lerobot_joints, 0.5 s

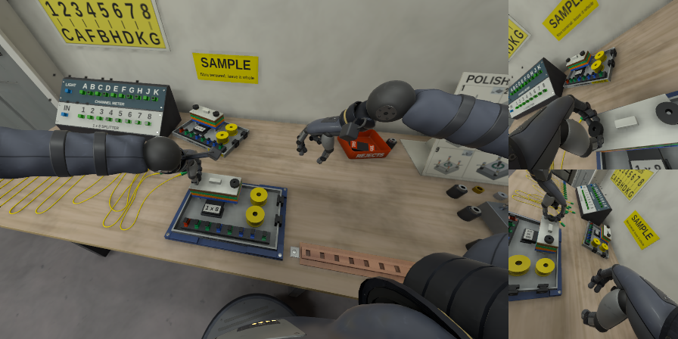R joints 126 81 -119 127 88 -56 17, 449 -280 975, 0 0 -100, 87 50 0, 40, tips 14 19 124, 24 74 125, 6 74 125, -10 40 66, -21 39 60. L joints 108 29 -118 114 57 -62 91, 530 65 889, 0 0 -100, -99 12 0, 22, tips 16 -28 125, 24 -65 125, 6 -66 125, -10 -43 56, -22 -42 51. Torso joints 623. Base. Head -15 48. Camera 126 -20 1333, 65 -17 -74, -26 -97 0
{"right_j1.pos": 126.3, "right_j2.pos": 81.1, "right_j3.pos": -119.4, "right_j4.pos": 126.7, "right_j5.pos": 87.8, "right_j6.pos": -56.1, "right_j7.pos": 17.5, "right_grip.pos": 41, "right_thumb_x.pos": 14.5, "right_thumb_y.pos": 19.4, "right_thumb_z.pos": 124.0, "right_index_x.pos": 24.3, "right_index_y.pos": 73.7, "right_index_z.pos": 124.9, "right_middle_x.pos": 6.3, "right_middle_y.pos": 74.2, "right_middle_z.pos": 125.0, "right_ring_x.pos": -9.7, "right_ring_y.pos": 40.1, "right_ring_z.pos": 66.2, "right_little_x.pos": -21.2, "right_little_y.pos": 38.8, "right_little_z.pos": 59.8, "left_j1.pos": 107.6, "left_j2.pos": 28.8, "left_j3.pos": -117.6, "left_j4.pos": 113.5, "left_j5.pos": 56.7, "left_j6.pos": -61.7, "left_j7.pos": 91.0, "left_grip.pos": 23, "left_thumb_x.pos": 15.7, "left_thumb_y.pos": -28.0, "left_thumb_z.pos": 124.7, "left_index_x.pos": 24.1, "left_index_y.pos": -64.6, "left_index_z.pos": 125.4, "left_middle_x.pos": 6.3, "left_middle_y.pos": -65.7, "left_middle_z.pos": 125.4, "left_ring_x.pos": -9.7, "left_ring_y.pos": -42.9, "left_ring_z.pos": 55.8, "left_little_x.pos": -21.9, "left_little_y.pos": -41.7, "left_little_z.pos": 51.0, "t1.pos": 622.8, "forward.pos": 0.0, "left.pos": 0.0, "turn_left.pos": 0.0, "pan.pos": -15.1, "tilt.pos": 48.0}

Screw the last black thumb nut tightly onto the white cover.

{"right_j1.pos": 126.3, "right_j2.pos": 81.1, "right_j3.pos": -119.3, "right_j4.pos": 126.7, "right_j5.pos": 87.9, "right_j6.pos": -56.3, "right_j7.pos": 17.5, "right_grip.pos": 41, "right_thumb_x.pos": 14.5, "right_thumb_y.pos": 19.3, "right_thumb_z.pos": 124.1, "right_index_x.pos": 24.3, "right_index_y.pos": 73.8, "right_index_z.pos": 124.8, "right_middle_x.pos": 6.3, "right_middle_y.pos": 74.3, "right_middle_z.pos": 125.0, "right_ring_x.pos": -9.7, "right_ring_y.pos": 40.3, "right_ring_z.pos": 65.8, "right_little_x.pos": -21.0, "right_little_y.pos": 38.7, "right_little_z.pos": 59.8, "left_j1.pos": 111.7, "left_j2.pos": 34.8, "left_j3.pos": -125.0, "left_j4.pos": 107.2, "left_j5.pos": 84.4, "left_j6.pos": -29.4, "left_j7.pos": 27.1, "left_grip.pos": 8, "left_thumb_x.pos": 16.9, "left_thumb_y.pos": -44.0, "left_thumb_z.pos": 120.0, "left_index_x.pos": 22.9, "left_index_y.pos": -58.2, "left_index_z.pos": 123.7, "left_middle_x.pos": 5.8, "left_middle_y.pos": -58.4, "left_middle_z.pos": 122.8, "left_ring_x.pos": -9.8, "left_ring_y.pos": -43.3, "left_ring_z.pos": 55.6, "left_little_x.pos": -21.6, "left_little_y.pos": -41.7, "left_little_z.pos": 50.9, "t1.pos": 621.9, "forward.pos": 0.1, "left.pos": 0.0, "turn_left.pos": 0.0, "pan.pos": -15.0, "tilt.pos": 48.0}
